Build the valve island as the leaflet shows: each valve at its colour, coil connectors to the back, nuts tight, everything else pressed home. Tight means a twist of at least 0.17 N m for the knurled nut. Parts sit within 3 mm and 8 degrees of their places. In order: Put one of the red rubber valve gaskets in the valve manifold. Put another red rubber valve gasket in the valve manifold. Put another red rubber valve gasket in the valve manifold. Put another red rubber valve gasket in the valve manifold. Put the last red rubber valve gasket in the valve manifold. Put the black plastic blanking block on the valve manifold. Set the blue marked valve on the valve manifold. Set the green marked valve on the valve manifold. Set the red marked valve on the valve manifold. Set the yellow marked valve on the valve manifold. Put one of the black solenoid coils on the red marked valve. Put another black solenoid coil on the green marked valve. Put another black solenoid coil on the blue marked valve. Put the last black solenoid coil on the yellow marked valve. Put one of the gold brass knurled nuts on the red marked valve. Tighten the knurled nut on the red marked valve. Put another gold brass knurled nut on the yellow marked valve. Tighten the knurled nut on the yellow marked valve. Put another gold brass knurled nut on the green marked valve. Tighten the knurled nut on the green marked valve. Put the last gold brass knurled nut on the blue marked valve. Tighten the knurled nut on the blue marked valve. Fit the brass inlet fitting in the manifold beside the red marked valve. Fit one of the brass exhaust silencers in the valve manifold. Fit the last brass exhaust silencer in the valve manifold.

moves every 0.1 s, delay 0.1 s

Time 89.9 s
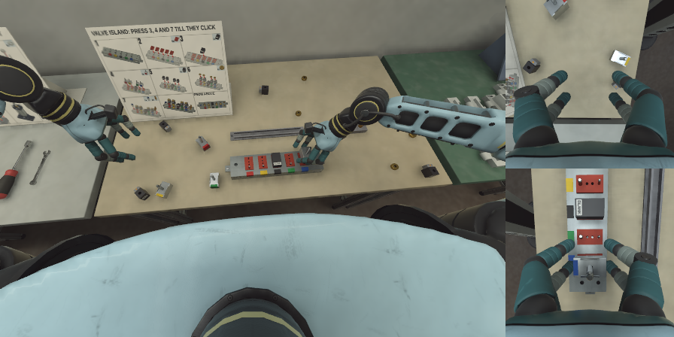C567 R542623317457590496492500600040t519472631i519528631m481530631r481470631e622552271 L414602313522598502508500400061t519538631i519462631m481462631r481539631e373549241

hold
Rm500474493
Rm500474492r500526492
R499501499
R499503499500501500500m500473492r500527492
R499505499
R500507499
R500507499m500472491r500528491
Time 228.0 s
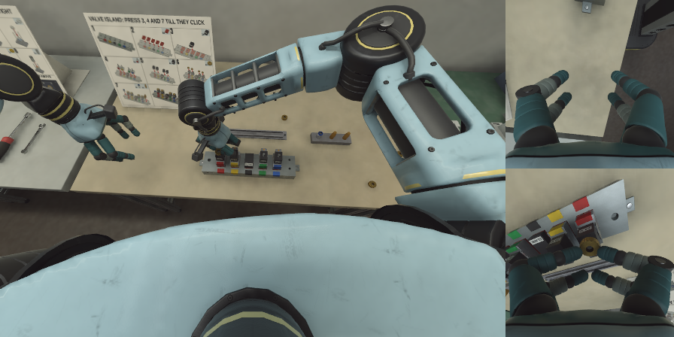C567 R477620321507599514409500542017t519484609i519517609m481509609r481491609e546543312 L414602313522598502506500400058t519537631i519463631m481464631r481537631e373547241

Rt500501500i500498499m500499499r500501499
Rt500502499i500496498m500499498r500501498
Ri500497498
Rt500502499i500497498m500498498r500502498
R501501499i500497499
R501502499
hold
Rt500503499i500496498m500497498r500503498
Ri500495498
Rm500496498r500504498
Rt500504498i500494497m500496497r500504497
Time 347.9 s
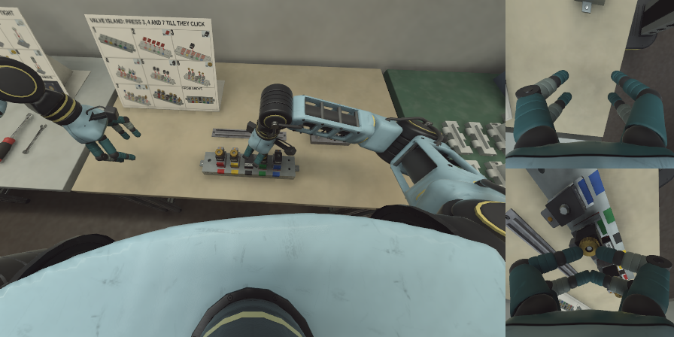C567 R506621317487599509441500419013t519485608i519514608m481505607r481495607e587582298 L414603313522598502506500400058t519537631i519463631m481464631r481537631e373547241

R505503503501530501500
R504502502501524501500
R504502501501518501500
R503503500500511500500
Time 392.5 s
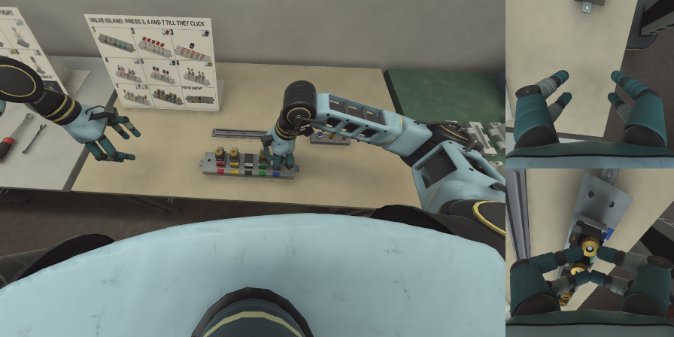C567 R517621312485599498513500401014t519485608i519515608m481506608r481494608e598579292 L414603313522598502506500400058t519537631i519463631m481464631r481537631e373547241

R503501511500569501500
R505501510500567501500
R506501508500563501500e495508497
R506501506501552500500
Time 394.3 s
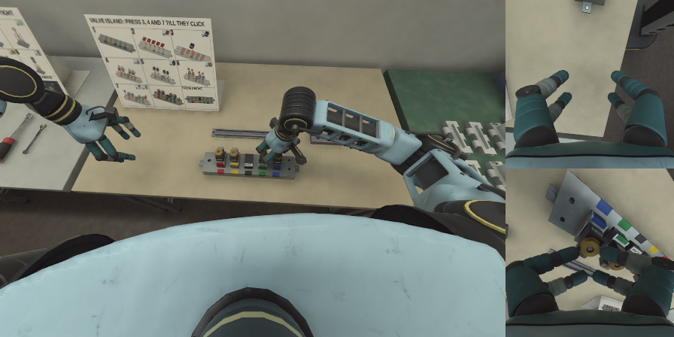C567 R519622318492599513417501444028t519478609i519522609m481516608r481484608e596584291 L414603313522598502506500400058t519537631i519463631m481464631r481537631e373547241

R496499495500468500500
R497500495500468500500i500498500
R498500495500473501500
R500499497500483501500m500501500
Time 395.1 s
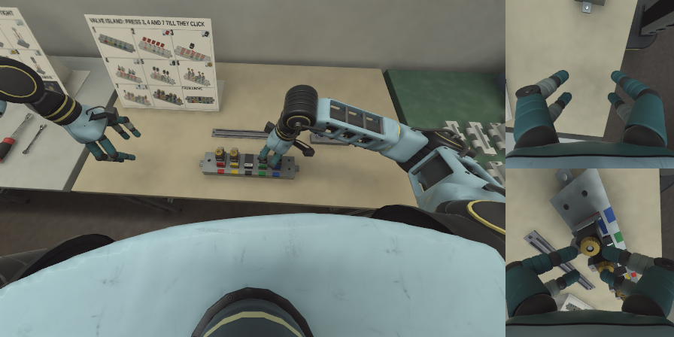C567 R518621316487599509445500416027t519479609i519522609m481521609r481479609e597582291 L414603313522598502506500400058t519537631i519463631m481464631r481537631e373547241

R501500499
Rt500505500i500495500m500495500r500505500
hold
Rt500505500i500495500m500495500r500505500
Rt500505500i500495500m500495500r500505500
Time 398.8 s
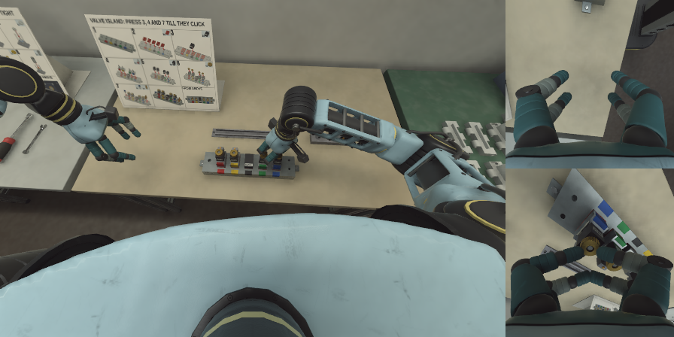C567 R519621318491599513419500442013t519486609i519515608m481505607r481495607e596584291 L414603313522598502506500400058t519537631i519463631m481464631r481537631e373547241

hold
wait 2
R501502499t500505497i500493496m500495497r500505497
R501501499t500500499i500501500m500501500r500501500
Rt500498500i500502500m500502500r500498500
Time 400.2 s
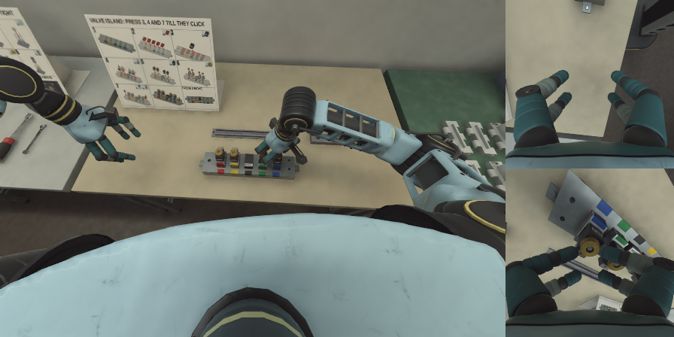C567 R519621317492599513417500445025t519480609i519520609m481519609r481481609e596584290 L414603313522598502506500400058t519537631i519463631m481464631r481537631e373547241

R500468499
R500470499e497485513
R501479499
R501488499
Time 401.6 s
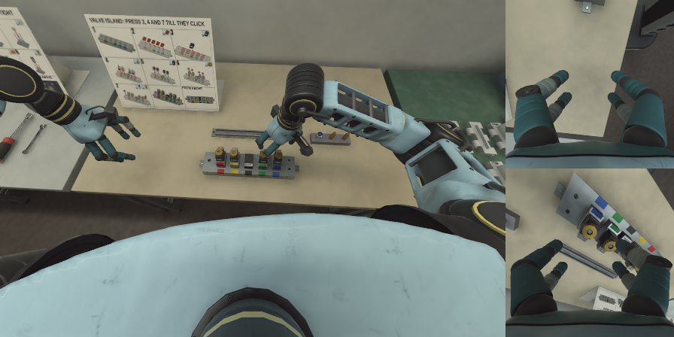C567 R519610317492599513417500445096t519444632i519555632m481555632r481445632e595579295 L414603313522598502506500400058t519537631i519463631m481464631r481537631e373547241

Rt500490499i500511499m500511499r500489499
hold
Rt500499500
R503497501t500512500i500488500m500489500r500511500
R507493504500499500500i500488500e508487502
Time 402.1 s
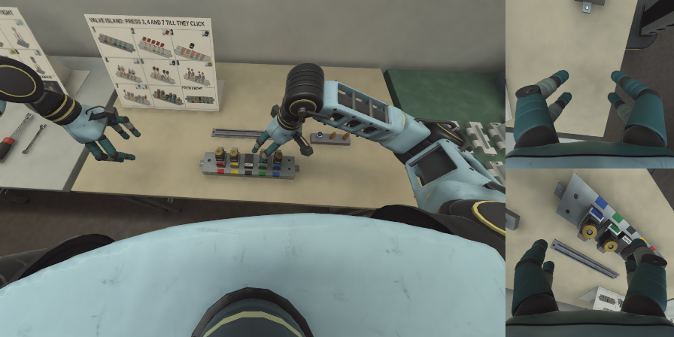C567 R519610317492599513417500445112t519434631i519566631m481566631r481434631e595579295 L414603313522598502506500400058t519537631i519463631m481464631r481537631e373547241

R519492511t500511500i500489500m500489500r500511500e518480498
R534495522500497500500t500511499i500490499m500490499r500510499
R549500531499497500500t500511500i500489500m500490500r500510500
R559505538499496500500t500511500i500489500m500490500r500511500
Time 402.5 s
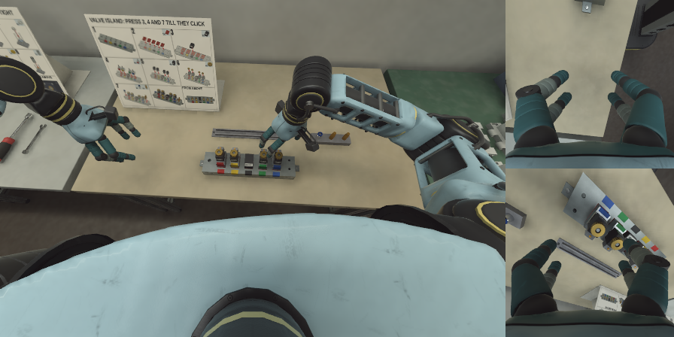C567 R524608320492599513417501444089t519448631i519553631m481553632r481447632e600574294 L414603313522598502506500400058t519537631i519463631m481464631r481537631e373547241

R564509541499496499500t500512500i500488500m500489500r500511500
R566512543499496499500t500512500i500489500m500490500r500511500
R564516542499496499500t500512500i500489500m500489500r500511500
R561521539499496499500t500512500i500488500m500489500r500511500
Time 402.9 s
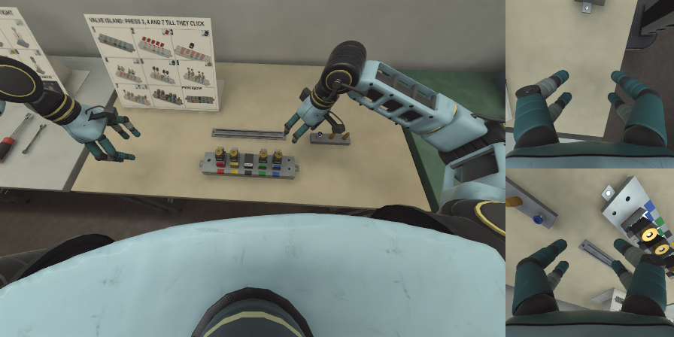C567 R542611333491599511420500440060t519463631i519539631m481541632r481460631e610569286 L414603313522598502506500400058t519537631i519463631m481464631r481537631e373547241

R552527533t500505500i500488500m500489500r500512500
R539532524500498499500t500505500i500495500m500490500r500505500
R525532515t500503500i500495500m500494500r500506500
R513526507501499499500t500503499i500496499m500496499r500504499
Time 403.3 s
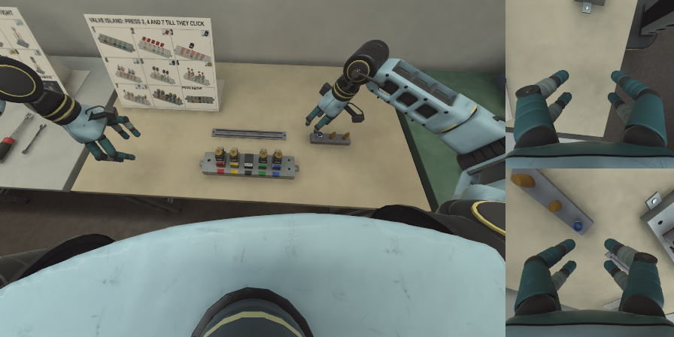C567 R560620345491599509422499437038t519473631i519527632m481528632r481472632e614568281 L414603313522598502506500400058t519537631i519463631m481464631r481537631e373547241

R505518502t500507498i500488497m500490497r500512497
Rt500501500i500499500m500498500r500502500
hold
R500501499t500497501i500504501m500503501
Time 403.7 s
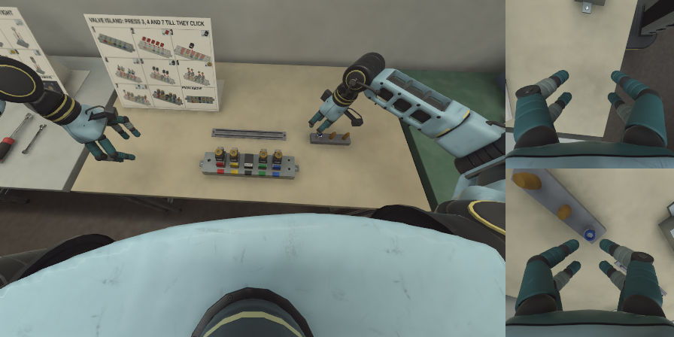C567 R562625346492599509423499436026t519478630i519520630m481521630r481479630e614569280 L414603313522598502506500400058t519537631i519463631m481464631r481537631e373547241

Rr500498500
hold
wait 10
R499505499
R499511500
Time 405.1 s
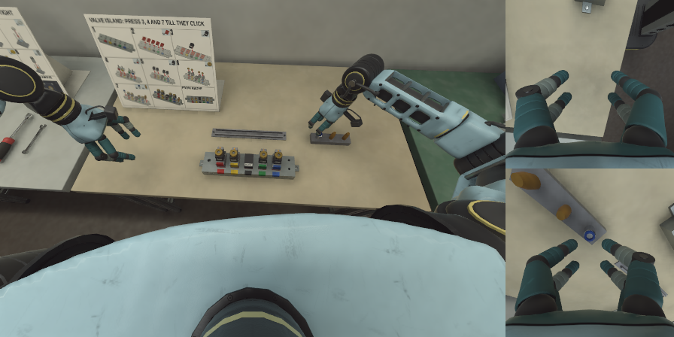C567 R562626346492599509423500436033t519476631i519524631m481524631r481476631e614569280 L414603313522598502506500400058t519537631i519463631m481464631r481537631e373547241

R499518500
R500522499500500499500
R500520499
R500515499
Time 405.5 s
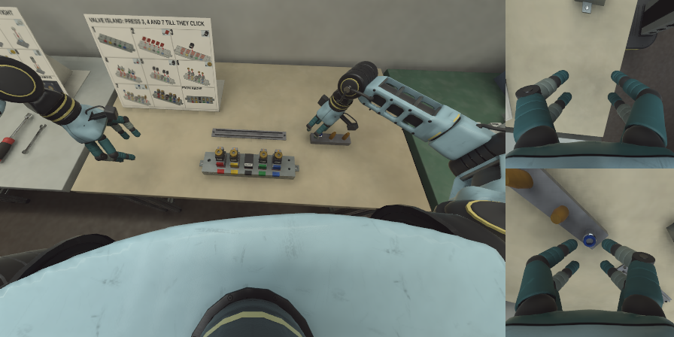C567 R562631346492599509423500436033t519476631i519524631m481524631r481476631e613571280 L414603313522598502506500400058t519537631i519463631m481464631r481537631e373547241

R501509499
hold
hold
hold
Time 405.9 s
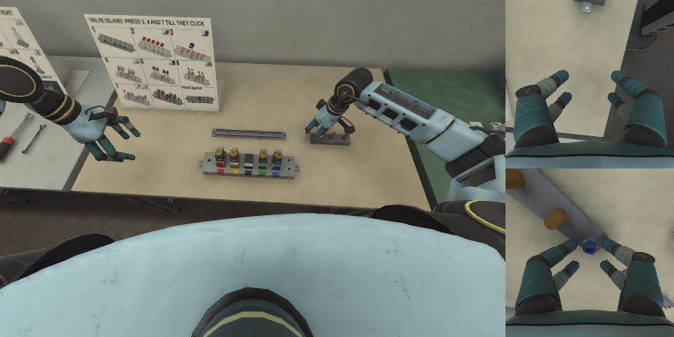C567 R562634346493599509423500436033t519476631i519524631m481524631r481476631e613572280 L414603313522598502506500400058t519537631i519463631m481464631r481537631e373547241

hold
Rt500505500i500495500m500495500r500505500
hold
Rt500505500i500495500m500495500
Rt500505500i500495500m500495500r500505500
Rt500505500i500495500m500495500r500504500
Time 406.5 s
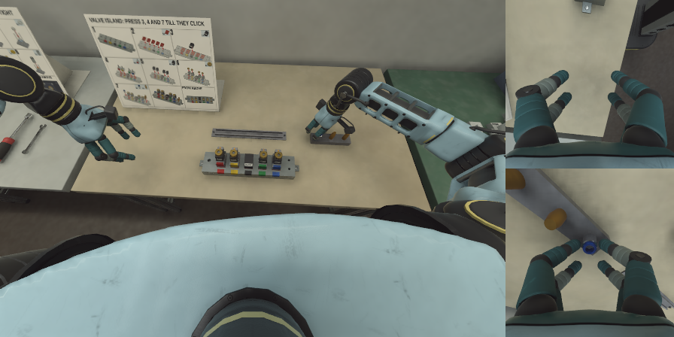C567 R562634346493599509423500436021t519481631i519519631m481519631r481481631e613572280 L414603313522598502506500400058t519537631i519463631m481464631r481537631e373547241

Rt500505500i500495500m500495500r500504500
Rt500501500i500498500m500495500r500504500
Rt500499500i500500499m500495500r500504500
Rm500495500r500504501
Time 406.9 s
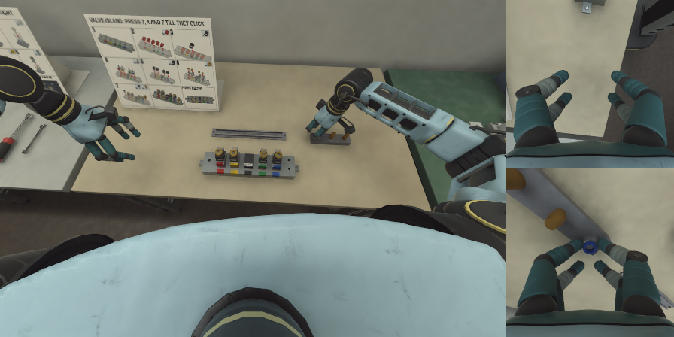C567 R562634346493599509423500436018t519484631i519517632m481514631r481485631e613572280 L414603313522598502506500400058t519537631i519463631m481464631r481537631e373547241

Rm500495500r500504500
Rm500495500r500505500
Ri500500501m500495500r500506500
Rm500495500r500505500
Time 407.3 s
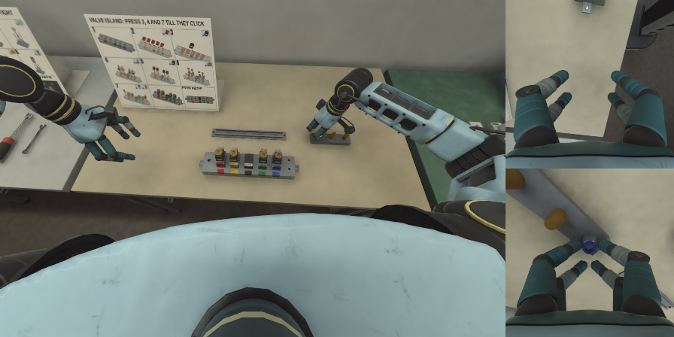C567 R562634346493599509423500436019t519483631i519518631m481508631r481490631e613572280 L414603313522598502506500400058t519537631i519463631m481464631r481537631e373547241

Ri500501500r500505500
Rt500505498i500494498m500494497r500505497
Rt500512496i500484494m500485492r500515492
Rt500517493i500475489m500477486r500523486
Rt500517493i500474488m500476485r500524486
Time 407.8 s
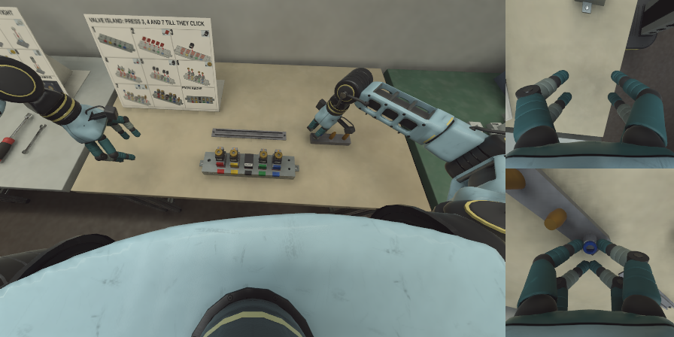C567 R562634346493599509423500436016t519485631i519517631m481505631r481493631e613572280 L414603313522598502506500400058t519537631i519463631m481464631r481537631e373547241

hold
hold
R500491499
R500480499t500515493
R497462500
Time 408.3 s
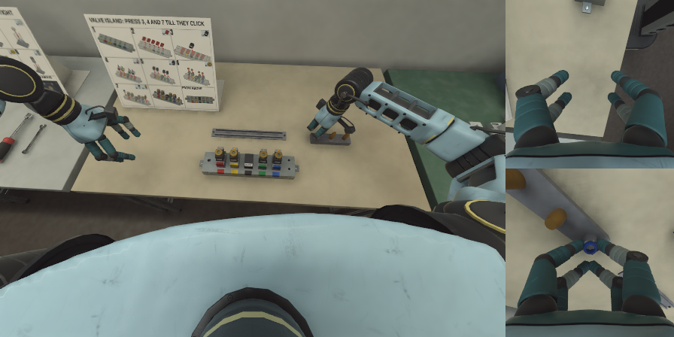C567 R562633346493599509423500436014t519486630i519516631m481504630r481494630e613572280 L414603313522598501506500400058t519537631i519463631m481464631r481537631e373547241

R493446501500499500500
R483436505500497500500
R471434510499496500500
R456443515499494500500
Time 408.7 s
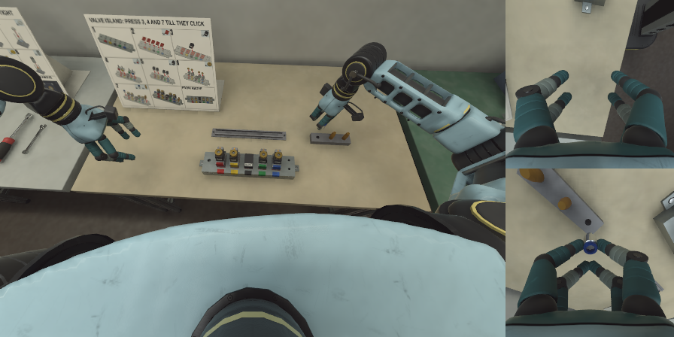C567 R558615348493599510424501435014t519486630i519516631m481504630r481494630e611568284 L414603313521598502506500400058t519537631i519463631m481464631r481537631e373547241

R443455520500493500500
R433472523500492500500
R426484523500491500500
R423493517500491500500
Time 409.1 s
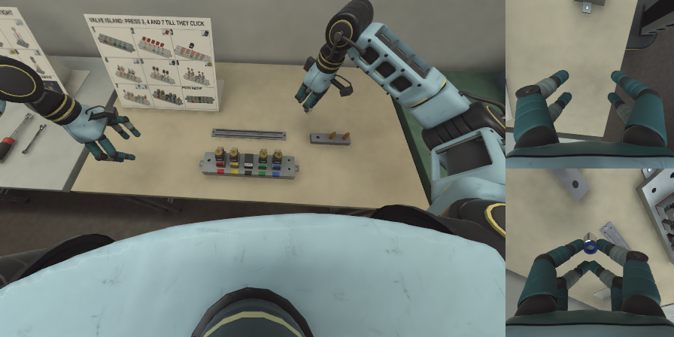C567 R542604354492599508429500430014t519486630i519516631m481504630r481494630e602568295 L414603313521598501506500400058t519537631i519463631m481464631r481537631e373547241

R421498509501490500500
R421501498501491500500
R421501488501491501500
R423501477501491501500
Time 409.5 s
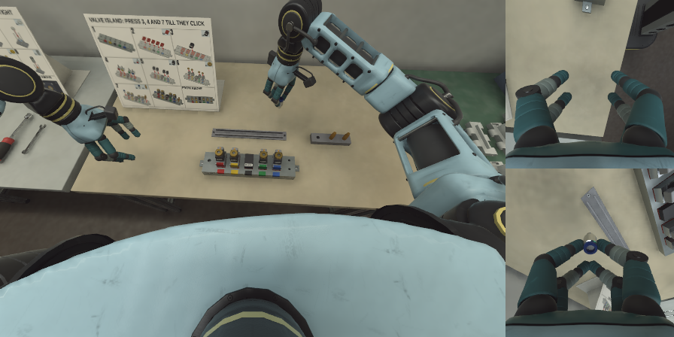C567 R518603357492599507436500423014t519486630i519516631m481504630r481494630e583568306 L414603312521598501506500400058t519537631i519463631m481464631r481537631e373547241

R426502468501491501500
R430501460501492501500
R434502455501492501500
R437503450500493501500
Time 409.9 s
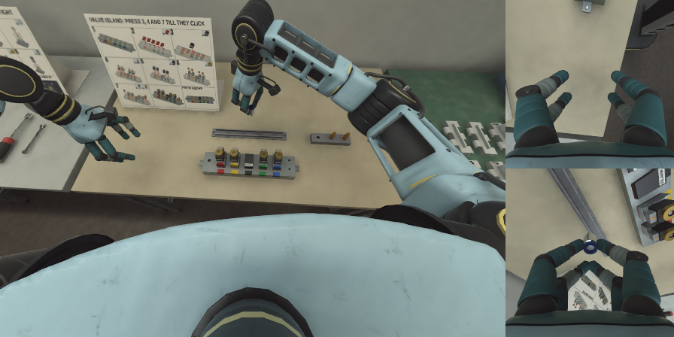C567 R492604346491599507444501417014t519486630i519516631m481504630r481494630e564568310 L414603312522598501506500400058t519537631i519463631m481464631r481537631e373547241

R439505447500493501500
R440510447500493501500
R442516448500493501500
R448527452500493501500
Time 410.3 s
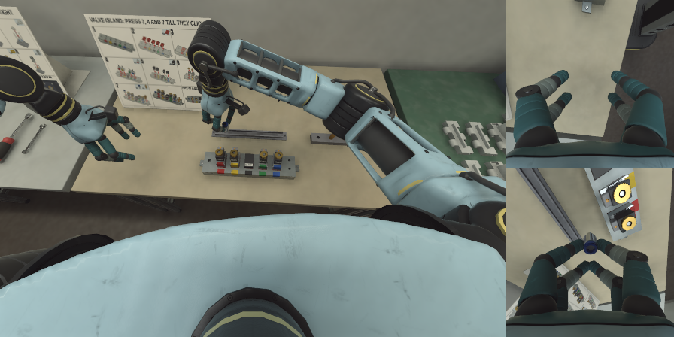C567 R474606333490599506450501414014t519486630i519516631m481504631r481494630e554569310 L414603313522598501506500400058t519537631i519463631m481464631r481537631e373547241

R455536458500494501500
R468541469
R480541480
R491534490500499501500
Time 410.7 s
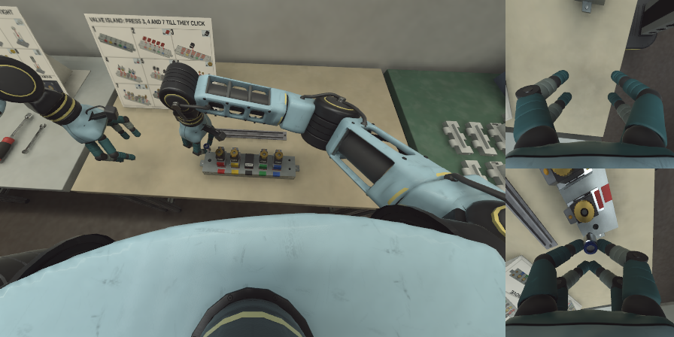C567 R460619320490599506455501411014t519486630i519516631m481504630r481494630e541574306 L414603313522598502506500400058t519537631i519463631m481464631r481537631e374547241

R497525496
R501515498
hold
R502502499500500500500
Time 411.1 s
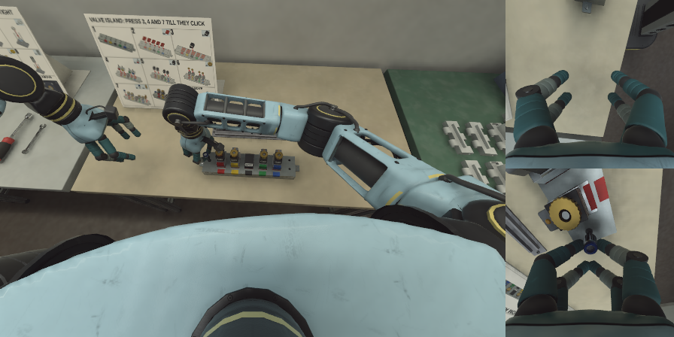C567 R459625319489599506456500410014t519486630i519516631m481504631r481494630e540576304 L414603313522598502506500400058t519537631i519463631m481464631r481537631e373547241

Rt500514494i500474487
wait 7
R502500499
R502502500499500500500
R503504500498500500500
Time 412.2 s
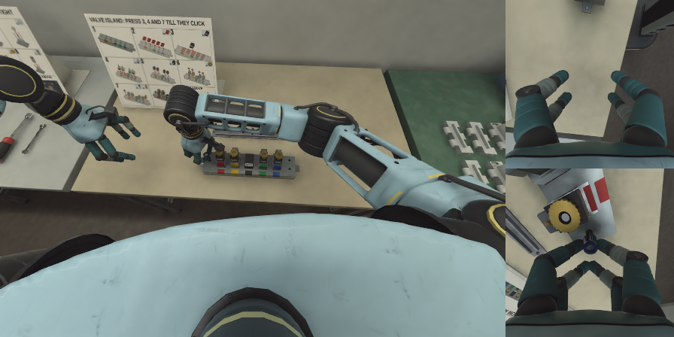C567 R459625319490599505456500410014t519486630i519516631m481504630r481494630e540577304 L414603313522598502506500400058t519537631i519463631m481464631r481537631e373547241

R502505500
R502506499
R501506499
R501506499
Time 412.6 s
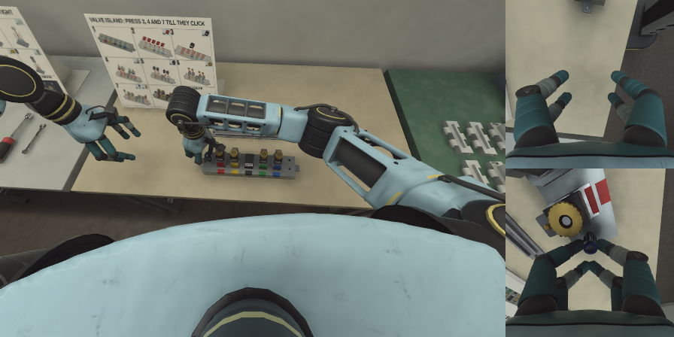C567 R459627319490599504456499410014t519486630i519516631m481504631r481494630e541578304 L414603313522598502506500400058t519537631i519463631m481464631r481537631e373547241

R501505499
R501504499
hold
hold
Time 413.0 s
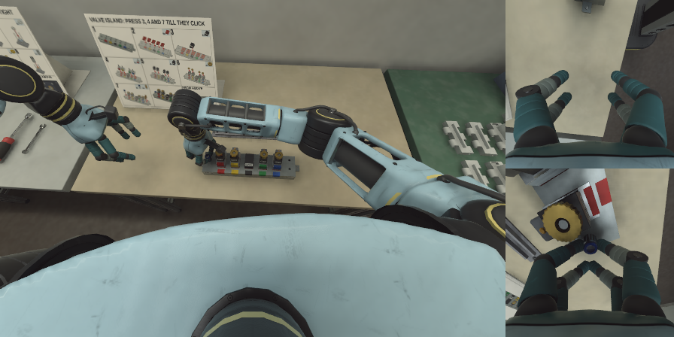C567 R459629319490599504456499410014t519486630i519516631m481504631r481494630e540578304 L414603313522598502506500400058t519537631i519463631m481464631r481537631e373547241

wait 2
R501501499
R501503499
R501505499
R501505499
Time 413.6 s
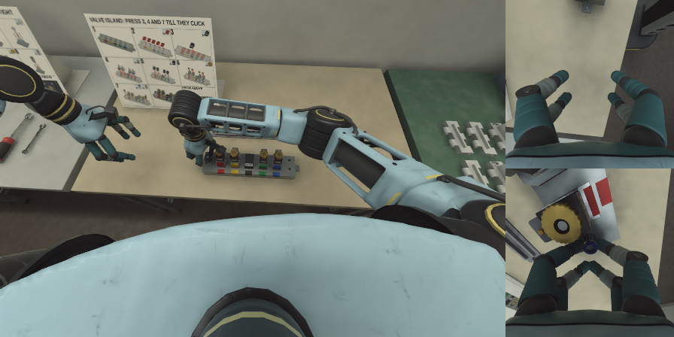C567 R459630319490599504456499410014t519486630i519516631m481504630r481494630e540578303 L414603313522598502506500400058t519537631i519463631m481464631r481537631e373547241

R501505499
R502504499
hold
R502503499
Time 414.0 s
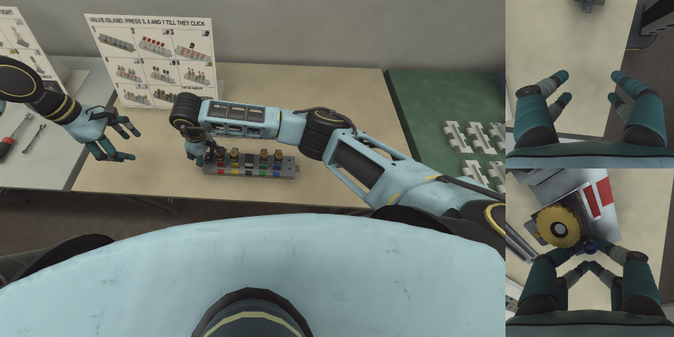C567 R459631319490599504456499410014t519486630i519515631m481504631r481494630e540579303 L414603313522598502506500400058t519537631i519463631m481464631r481537631e373547241

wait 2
R502501499t500507498i500486495m500488494r500512494
R502499499t501500500i500501500m500499500r500499500
Rt500498500i500502500m500502500r500498500
Rt500496500i500504500m500504500r500496500
Rt500489500i500510500m500516500r500485500
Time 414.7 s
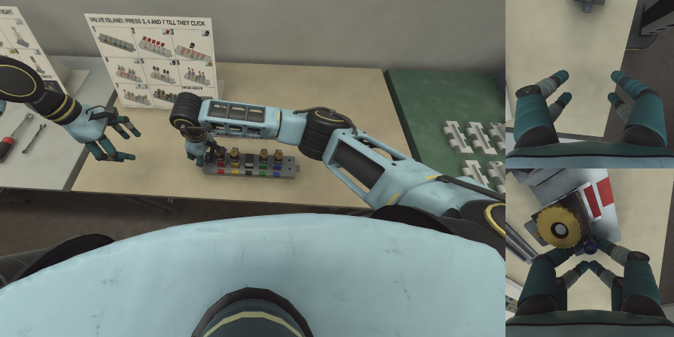C567 R459631319490599504456499410018t519484630i519518631m481506631r481492631e541579303 L414603313522598501506500400058t519537631i519463631m481464631r481537631e373547241

Rt500489500i500512500m500517500r500485500
Rt500495500i500506500
Ri500499500m500508500
Ri500497500r500497500
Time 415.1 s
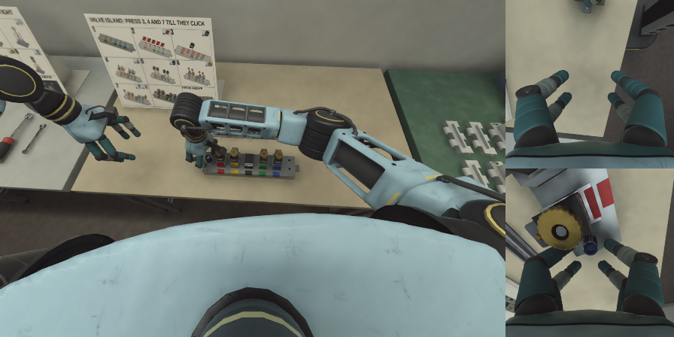C567 R459631319490599504456499410037t519474631i519527631m481522631r481478631e541579303 L414603313522598502506500400058t519537631i519463631m481464631r481537631e373547241

hold
R501497499t500499501i500499500m500499500r500500501
R501490499t500503500i500495499m500493499r500506499e498500499
R502480499t500502500i500499500m500499500r500501500
R507463500500498500500t500505499i500493498m500493498r500507498
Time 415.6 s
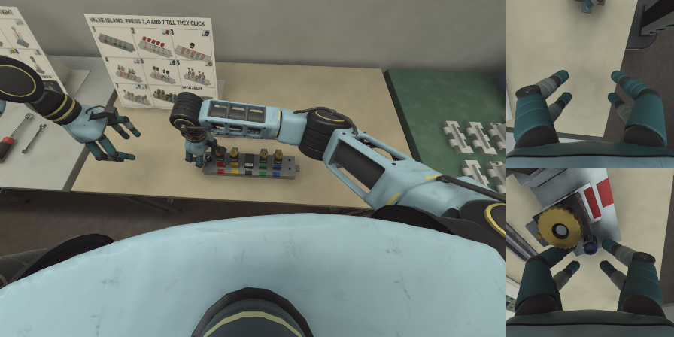C567 R459630319490599504456499410033t519475631i519524631m481523631r481477631e541579303 L414603313522598502506500400058t519537631i519463631m481464631r481537631e373547241

R516448501500495500500t500500501i500501500m500503500r500498500
R533443504500489500500t500499500
R550446507500483500500i500503501m500504501
R565457509500478500500
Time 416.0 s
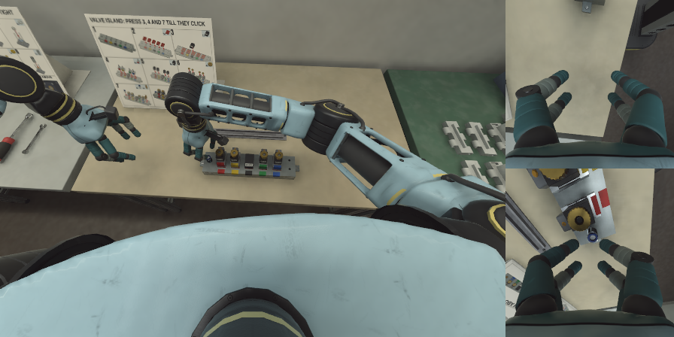C567 R465615320489599503461499408029t519477631i519522630m481522631r481478631e548574307 L414603313522598502506500400058t519537631i519463631m481464631r481537631e374547241

R574467511500475499500e566480512
R579478511500473499500e572483505
R581486511500472499500
R583493511499472499500
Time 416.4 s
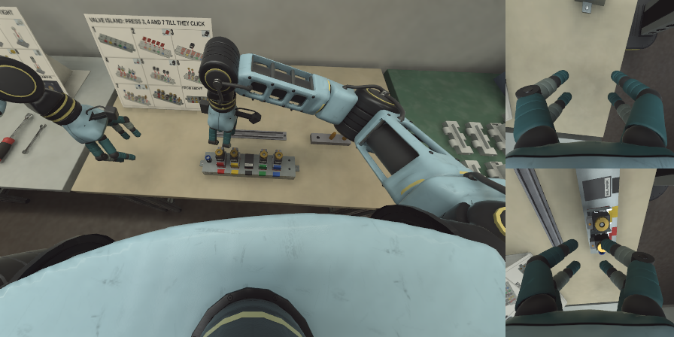C567 R487605323488599501487500401031t519476631i519523631m481523631r481477631e569569309 L414603313522598502506500400058t519537631i519463631m481464631r481537631e373547241

R584497511499472499500
R584501511499472499500
R584503511500471499500
R583505511500471499500
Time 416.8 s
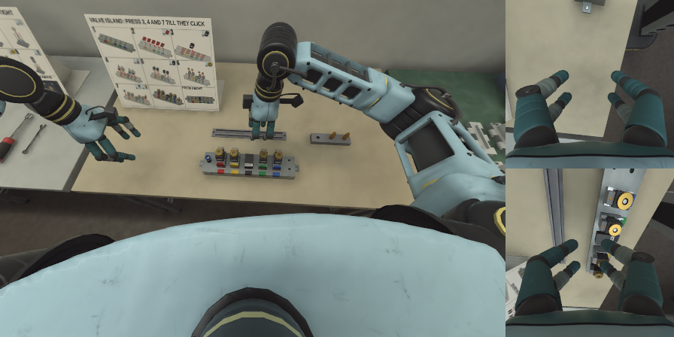C567 R512604326488599497517499401031t519476631i519523631m481523631r481477631e591568302 L414603313522598502506500400058t519537631i519463631m481464631r481537631e373547241

R584506511500471499500
R584507511500472499500
R583507511500472500500
R583508511500472500500
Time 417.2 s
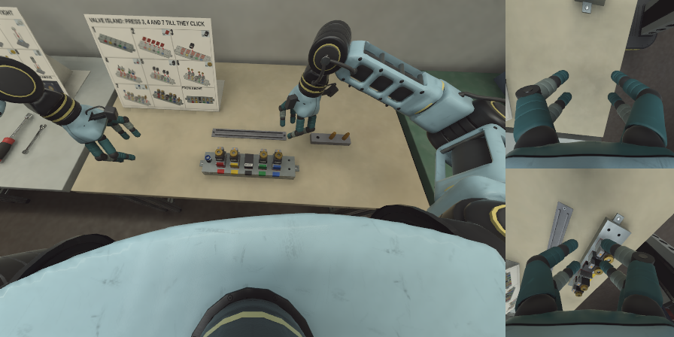C567 R534606330489599494543500410031t519476631i519523631m481523631r481477631e605565293 L414603313522598502506500400058t519537631i519463631m481464631r481537631e373547241

R583508511500472500500
R582510511500472499500
R581512511501472499500
R577518510501474499500
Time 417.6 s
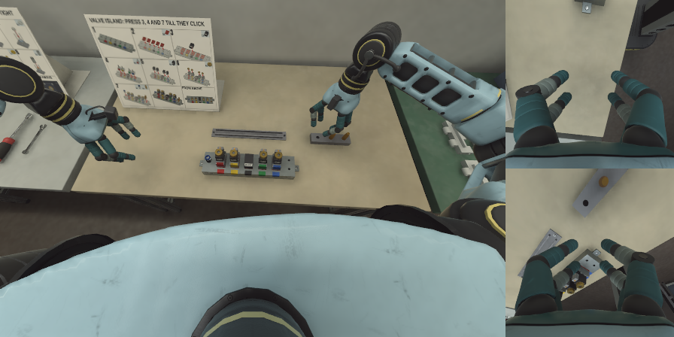C567 R560608333491599491568500426031t519476631i519523631m481523631r481477631e616561281 L414603313522598502506500400058t519537631i519463631m481464631r481537631e373547241

R571524509501476499500
R556531507500481500500
R540535505500486499500
R523531502
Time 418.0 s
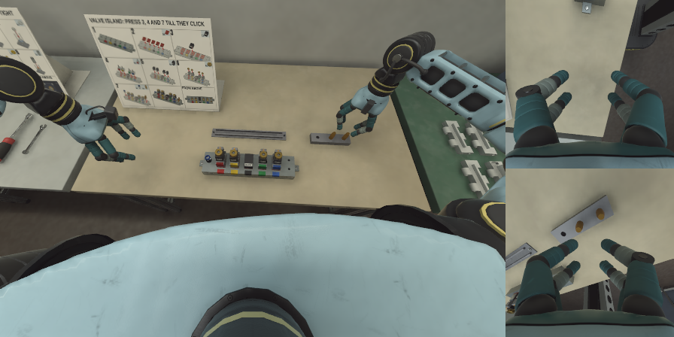C567 R582615336493599490585500447031t519476631i519523631m481523631r481477631e621558273 L414603313522598502506500400058t519537631i519463631m481464631r481537631e373547241

R510524501501496499500
R503514499
hold
hold
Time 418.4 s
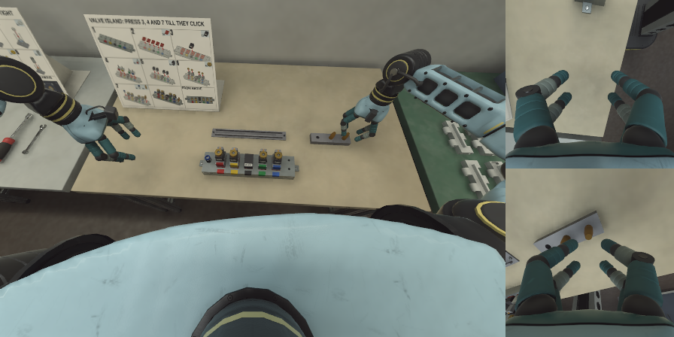C567 R588624337494599489588500453031t519476631i519523631m481523631r481477631e621560272 L414603313522598501506500400058t519537631i519463631m481464631r481537631e373547241

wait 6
R499500499
hold
hold
R499503499
R499507499
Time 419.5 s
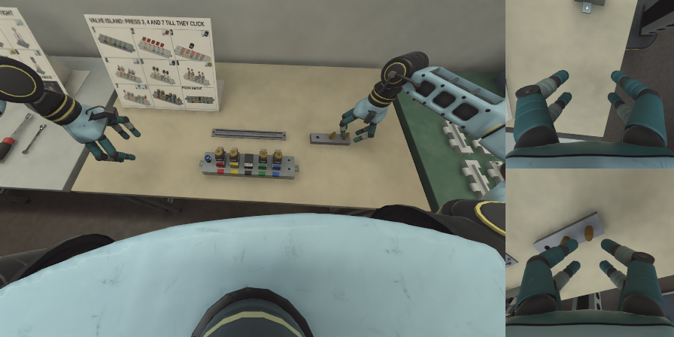C567 R588624337494599489588500453031t519476631i519523631m481523631r481477631e621560272 L414603313521598502506500400058t519537631i519463631m481464631r481537631e373547241

R499514499
R499519499
R499521499
R500520499
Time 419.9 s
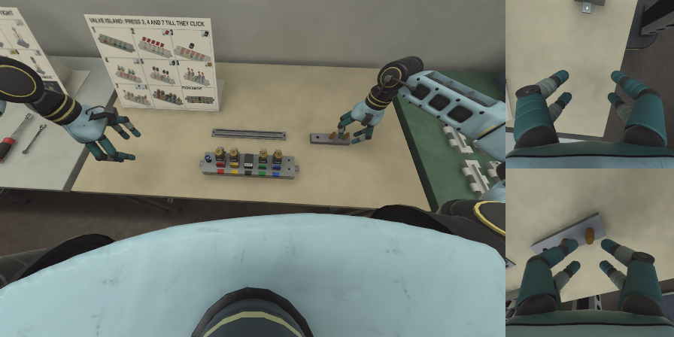C567 R588629337494599489588500453031t519476631i519523631m481523631r481477631e620562273 L414603313521598502506500400058t519537631i519463631m481464631r481537631e373547241

R500516499
R500511499
hold
hold
